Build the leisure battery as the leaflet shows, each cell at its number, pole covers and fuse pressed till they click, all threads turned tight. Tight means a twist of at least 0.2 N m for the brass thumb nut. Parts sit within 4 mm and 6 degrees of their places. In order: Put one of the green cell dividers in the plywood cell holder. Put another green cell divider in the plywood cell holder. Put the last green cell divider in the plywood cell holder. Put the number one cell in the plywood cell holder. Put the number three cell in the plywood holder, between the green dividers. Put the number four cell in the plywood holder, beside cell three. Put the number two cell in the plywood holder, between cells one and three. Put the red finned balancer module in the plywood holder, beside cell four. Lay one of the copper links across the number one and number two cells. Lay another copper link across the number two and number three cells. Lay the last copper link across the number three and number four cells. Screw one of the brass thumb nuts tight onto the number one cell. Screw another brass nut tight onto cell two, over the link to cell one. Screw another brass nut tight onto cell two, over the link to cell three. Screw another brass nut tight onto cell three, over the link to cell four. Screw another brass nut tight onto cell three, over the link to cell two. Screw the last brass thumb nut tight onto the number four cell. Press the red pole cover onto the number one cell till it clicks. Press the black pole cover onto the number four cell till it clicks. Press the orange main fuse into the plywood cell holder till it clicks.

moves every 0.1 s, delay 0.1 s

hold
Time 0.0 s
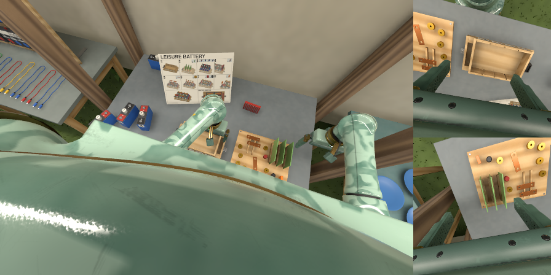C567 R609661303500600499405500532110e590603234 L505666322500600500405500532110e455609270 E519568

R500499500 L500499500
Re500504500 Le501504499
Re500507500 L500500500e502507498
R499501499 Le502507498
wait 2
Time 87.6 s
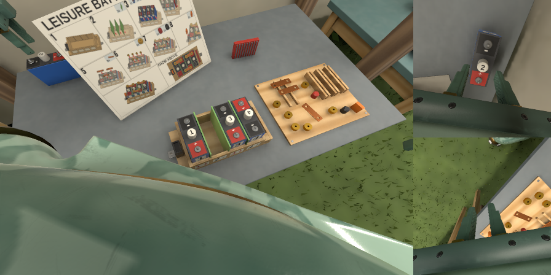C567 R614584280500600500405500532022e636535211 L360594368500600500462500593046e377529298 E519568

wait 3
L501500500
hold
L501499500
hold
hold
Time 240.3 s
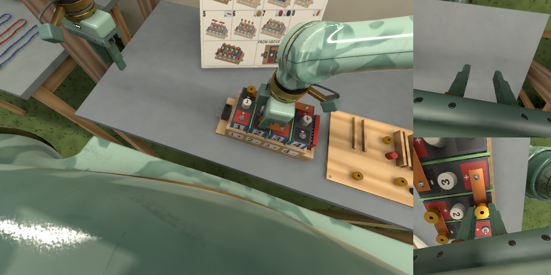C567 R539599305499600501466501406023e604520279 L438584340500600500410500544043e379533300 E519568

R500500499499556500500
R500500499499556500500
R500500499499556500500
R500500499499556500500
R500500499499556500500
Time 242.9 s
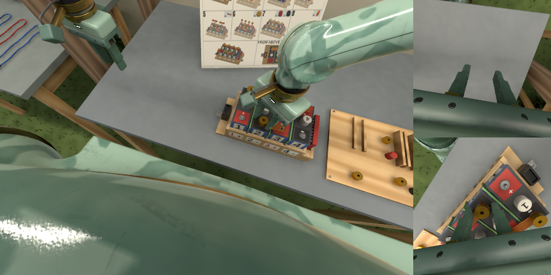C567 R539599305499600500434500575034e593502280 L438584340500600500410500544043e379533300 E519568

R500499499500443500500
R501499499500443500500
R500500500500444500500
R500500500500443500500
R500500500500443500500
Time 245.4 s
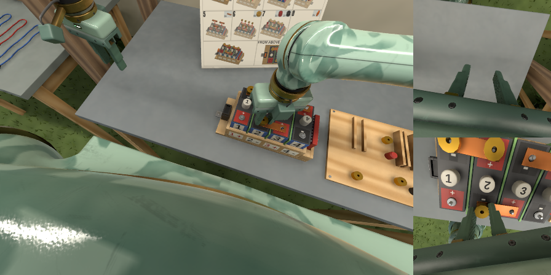C567 R540599305499600500600501500023e607536278 L438584340500600500410500544043e379533300 E519568

R500500500500553500500
R500500500500556500500
R500500500499556500500
R500500500499557500500
R500500500499557499500
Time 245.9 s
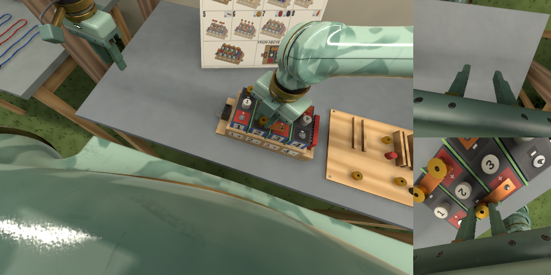C567 R539599305499600500558501419023e606528279 L438584340500600500410500544043e379533301 E519568

R500500500499556499500e496488502
R500500500499556500500
R500500499500557500500
R500500499500557500500
R500501499499557500500
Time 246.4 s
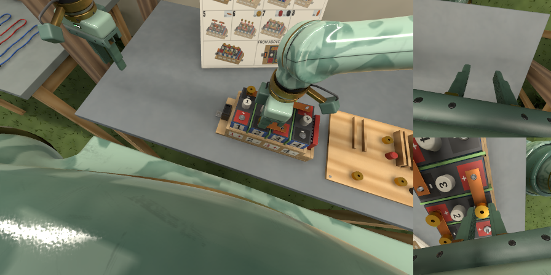C567 R539599305499600500458500409023e603520280 L438584340500600500410500544043e378533300 E519568

R500501499499557500500
R500501499499557500500
R500501499499557500500
R500501499499557500500
R500501499499557500500
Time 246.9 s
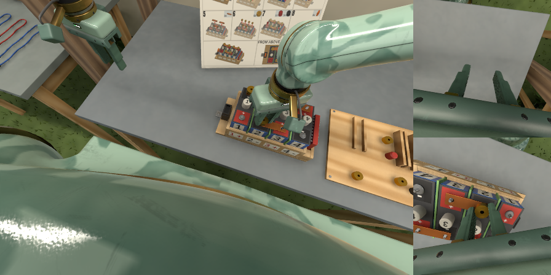C567 R539599305499600500400499491023e599511280 L438584340500600500410500544043e379533300 E519568

R499501499499556500500
R499501499500556500500
R499501499500557500500
R499501499499555500500
R499501499499545500500
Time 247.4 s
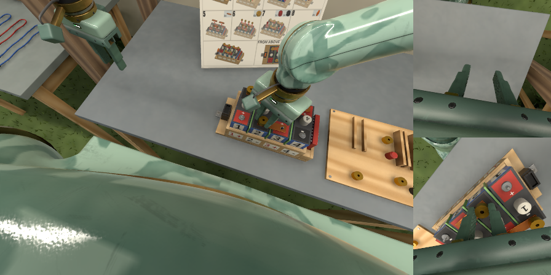C567 R539599305499600501443499582023e592501280 L438584340500600500410500544043e378533300 E519568

R499501499499533500500
R499501499500518500500
hold
hold
hold
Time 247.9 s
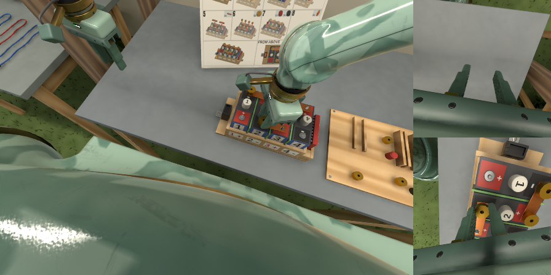C567 R539599305499600500491500600023e587496279 L438584340500600500410500544043e379533300 E519568

R499501500500499500511
hold
hold
R500499499
R500499499500491500500
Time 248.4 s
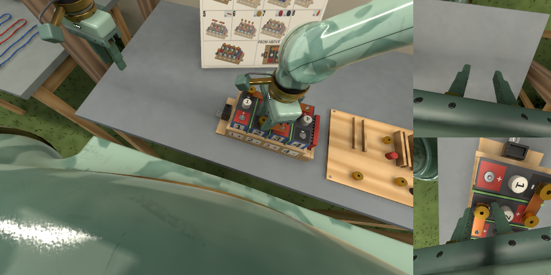C567 R539599305499600500490500600034e587496280 L438584340500600500410500544043e379533300 E519568

R500499500500476500500
R500500500500461500500
R500500500500450500500
R500500499500445500500
R500500499500443500500
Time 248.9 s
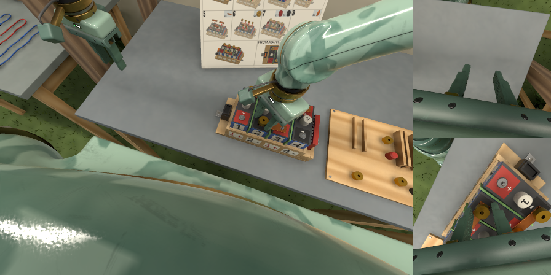C567 R539599305499600500442500581034e592501280 L438584340500600500410500544043e379533300 E519568

R500500499501443500500
R500500500500444501500
R501499500500444500500
R501499500500443500500
R500500499501443500500
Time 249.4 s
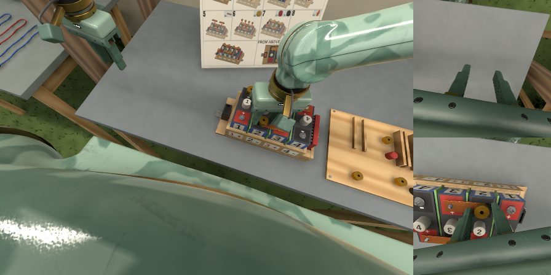C567 R539599305499600500401499490034e599511280 L438584340500600500410500544043e378533300 E519568

R500500499501443500500
R500500499500443500500
R500500500500443500500
R500500500500444500500
R500500500501443500500
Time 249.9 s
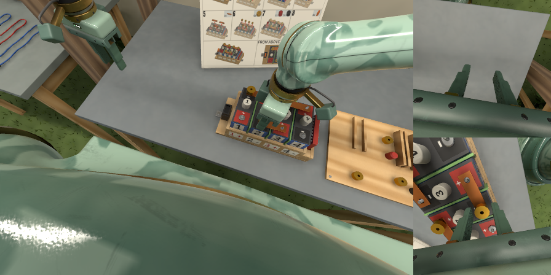C567 R540599305499600500460500408034e603520280 L438584340500600500410500544043e379533300 E519568

R500499500501443500500
R500499499500443500500
R500500499500443500500
R500500500501444500500
R500500500501444500500
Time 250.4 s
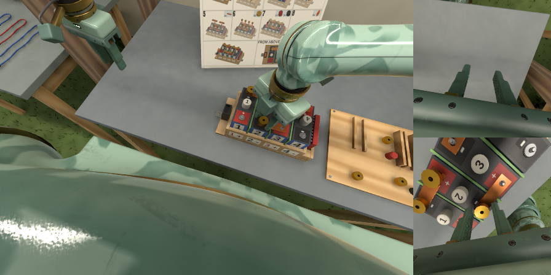C567 R540599305499600500560500420034e606529279 L438584340500600500410500544043e379533300 E519568

R500500499500444500500
R500500499500450500500
R500500500501461500500
R500499500501475500466
R500499499500489500500
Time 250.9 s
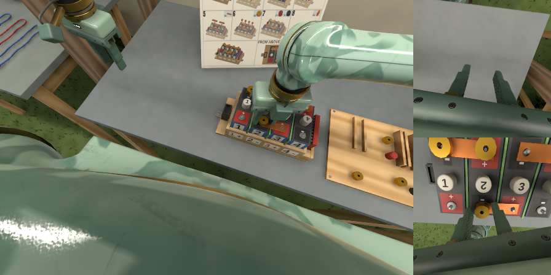C567 R540599305500600500600500500034e607536278 L438584340500600500410500544043e379533300 E519568

R500500499
hold
R500500499500509500500
R500500499500524500500
R500500499500538500500
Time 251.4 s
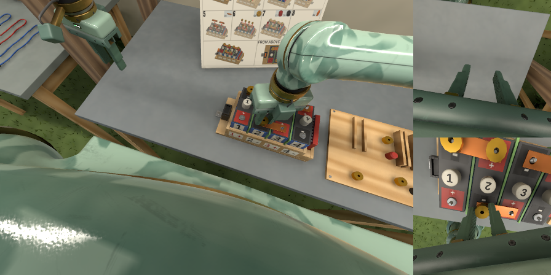C567 R540599305499600500600500505023e607536278 L438584340500600500410500544043e379533300 E519568

R500500499499548500500
R499500499499553500500
R499500499499555500500
R499500499500555500500
R499500499500555500500e498488501
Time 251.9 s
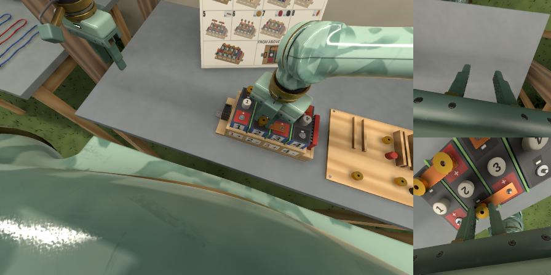C567 R539599305499600500569501427023e606529279 L438584340500600500410500544043e378533300 E519568

R499500499499556500500
R499500499499555500500
R499500499499555500500
R499500500499555500500
R499500500499555500500
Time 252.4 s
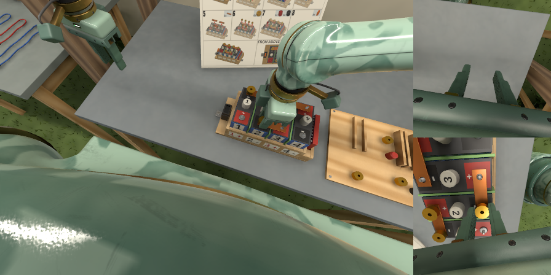C567 R539599305500600500474500403023e603521280 L438584340500600500410500544043e378533300 E519568

R499500500500555500500
R499500500500555500500
R499500500500555500500
R499500500500555500500
R499501500500555500500
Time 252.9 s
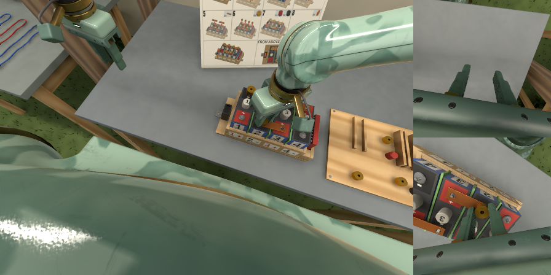C567 R539599305500600500404500472023e600512280 L438584340500600500410500544043e378533300 E519568

R499501500500555500500
R499501500500554500500
R499501500499555500500
R499501500499556500500
R500501500500550500500
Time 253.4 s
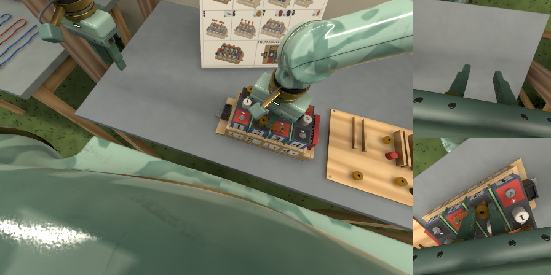C567 R539599305500600500425500566023e593503280 L438584340500600500410500544043e378533300 E519568

R500500500500540500500
R500500500500526500500
R500500500500512500500
hold
hold
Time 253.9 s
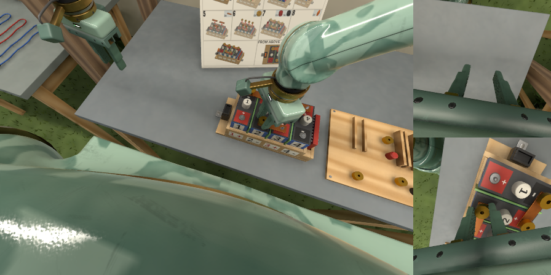C567 R539599305499600500476500597024e588497280 L438584340500600500410500544043e379533300 E519568

R500500500500500500510
hold
hold
hold
R500499499500497500500
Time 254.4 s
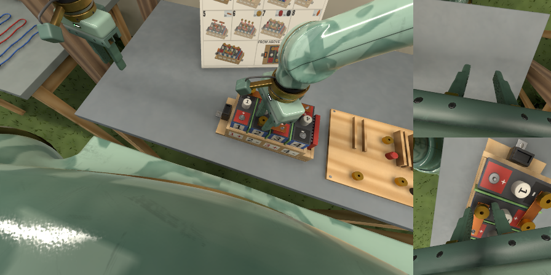C567 R539599305499600500477500597034e588497280 L438584340500600500410500544043e379533300 E519568

R500499499500486500500
R500499500501473500500
R500499500501461500500
R500500499500457500500
R499500499500463500500
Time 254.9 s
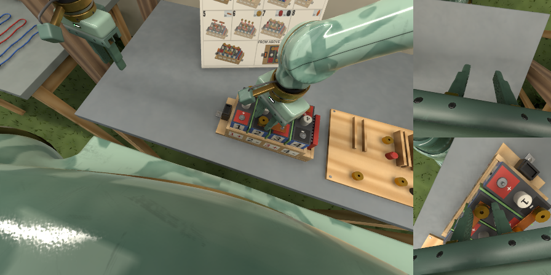C567 R539599305499600500443499582034e592500280 L438584340500600500410500544043e379533300 E519568

R499499500500472500466
R500499500500485500500
R500500500500495500500
hold
R500500500500502500500
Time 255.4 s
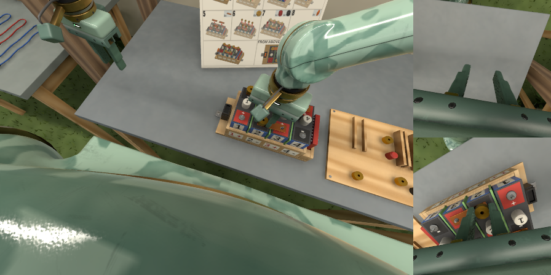C567 R539599305500600500415500552024e595504280 L438584340500600500410500544043e378533300 E519568

R500500500500514500500
R499500500500527500500
R499500500500539500500
R499500500500544500500e489488500
R499500500500540500500
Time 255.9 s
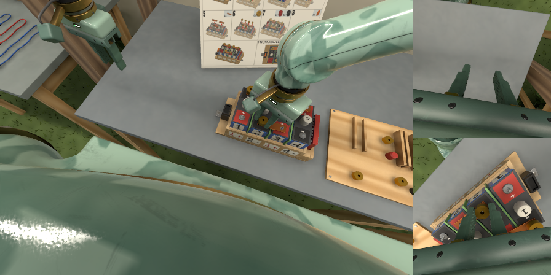C567 R539599305499600500437500577025e592501280 L438584340500600500410500544043e378533300 E519568

R499500500500530500500
R500500500500516500500
hold
R500499500500501500500
hold
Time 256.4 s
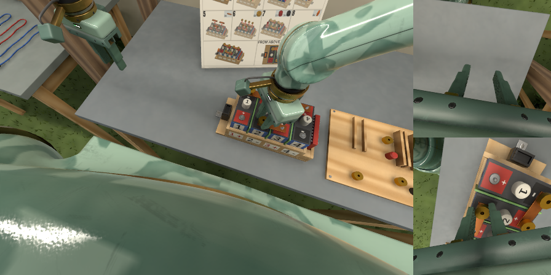C567 R539599305499600500476500597024e589498280 L438584340500600500410500544043e379533300 E519568

hold
R500499500500500500510
hold
hold
R500500499
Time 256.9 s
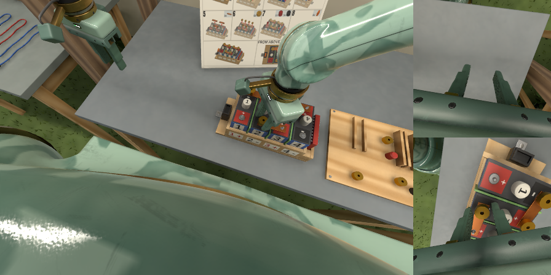C567 R539599305499600500477500597034e589498280 L438584340500600500410500544043e379533300 E519568

R500499499
R500495499
R500488499
R503477498500498500500
R509469497500495500500
R523471491500488500500
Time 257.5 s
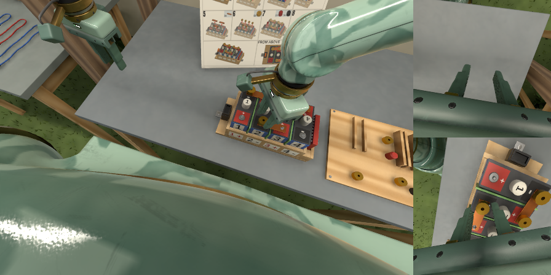C567 R539594305499600500475500597034e590494277 L438584340500600500410500544043e379533300 E519568

R538479484500480500503
R550487480500473500500
R556494478500470500500e555518456
R557499476500470499500e556530451
R556503475500470499500e551538447
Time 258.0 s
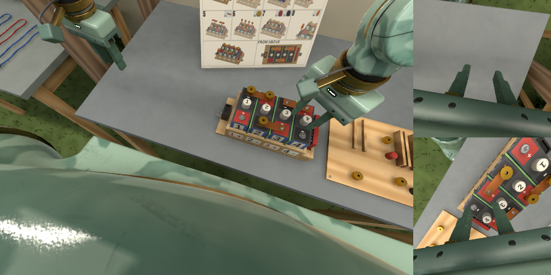C567 R560584297499600501441499581037e612495259 L438584340500600500410500544043e378533300 E519568

R555510475499470499500e543544446
R553518475499471499503e533546447
R551525475500472499500e525547445
R549530475500473499500e516542448
R547533476500475499500e507535450
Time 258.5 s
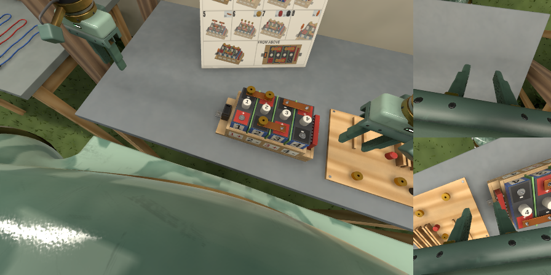C567 R589590284499600501408499539040e634518229 L438584340500600500410500544043e378533300 E519568

R544533477500476499500e502529456
R539533479499479499500
R531531483499483499500
R519524489500490499500
R508516494500496499500
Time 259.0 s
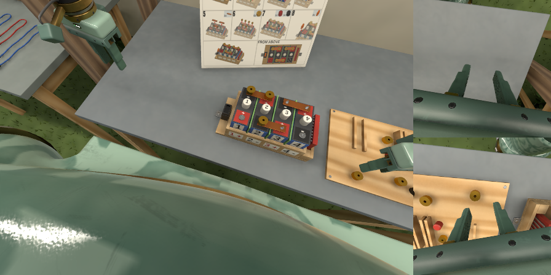C567 R610607273499600500400499499040e635532208 L438584340500600500410500544043e378533300 E519568

R503508498
hold
hold
hold
R499503500
R499508500
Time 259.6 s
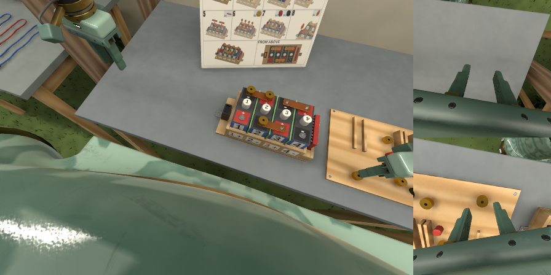C567 R612612271500600500400500495040e635533207 L438584340500600500410500544043e378533300 E519568

R500514500501499500500
R500519500
R500519500e500506506
R500516500e500507505
R500510499
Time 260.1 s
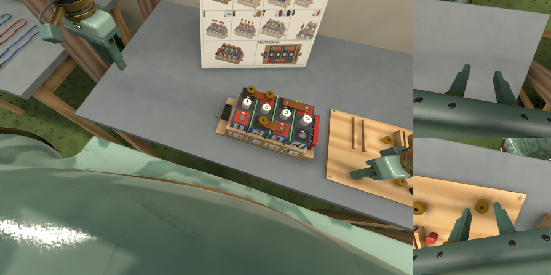C567 R612620272500600500400500494040e636535210 L438584340500600500410500544043e378533300 E519568

R500505500
R500502500
hold
hold
R500500499500500500460
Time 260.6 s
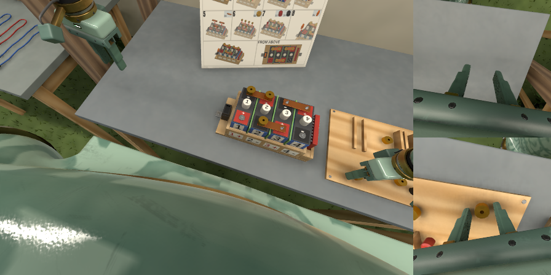C567 R612623272500600500400500494040e636536211 L438584340500600500410500544043e379533300 E519568

hold
hold
hold
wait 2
R500494500
R499487500500499499500
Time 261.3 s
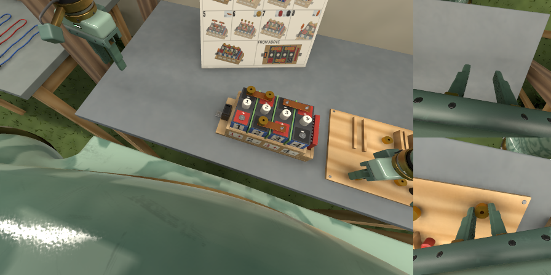C567 R612623272500600500400500494023e636536211 L438584340500600500410500544043e379533300 E519568

R497475502500494499500
R493467506500486500500
R487465512499472500500
R482468518499458500500
R479473521500451500500
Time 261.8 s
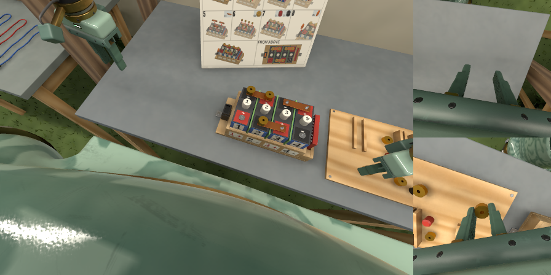C567 R609610274501600501404501472023e636534210 L438584340500600500410500544043e378533301 E519568

R477476522500448500500e500487531
R476477522500447500500e498487534
R477477522500447500500
R476479521500448500500
R477480521500448500500
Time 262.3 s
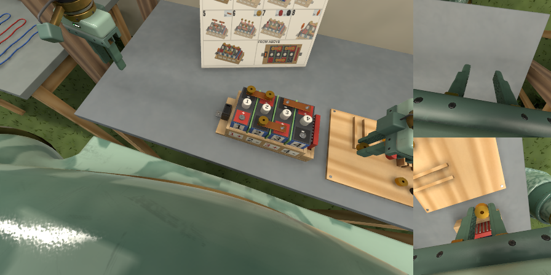C567 R597596286500600500467500405023e635527226 L438583340500600500410500544043e379533300 E519568

R477481522500448500500
R477482522500448500500
R477484522500448500500
R477486522500448500500
R477490522500448500500
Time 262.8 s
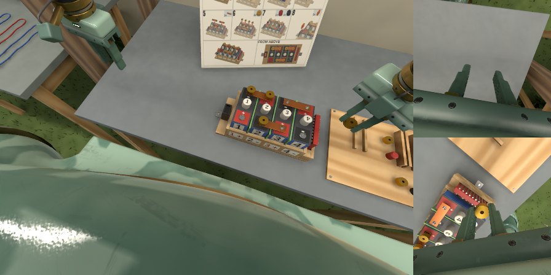C567 R585586298501600500560500420023e631524243 L438583340500600500410500544043e378533300 E519568

R477493522500447501500e487501528
R477495522500447501500e486506528
R477496522500447500500e485510528
R477499521500448500500e483513528
R477500522501448500500e483512525
